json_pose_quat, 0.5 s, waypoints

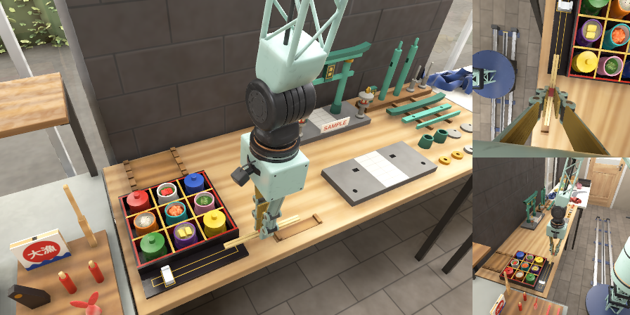R 92 -602 866, 0 -1 -100, -1 -100 1, 13. Base. Camera 349 -229 1468, -33 -68 -66, -90 43 1
{"arm": {"position": [0.092, -0.602, 0.866], "rotation": [0.005, 1.000, -0.004, 0.000], "gripper": 0.013}, "base": [0.000, 0.000, 0.000]}

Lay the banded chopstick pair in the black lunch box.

{"arm": {"position": [0.213, -0.607, 0.867], "rotation": [0.015, 1.000, 0.002, 0.023], "gripper": 0.007}}
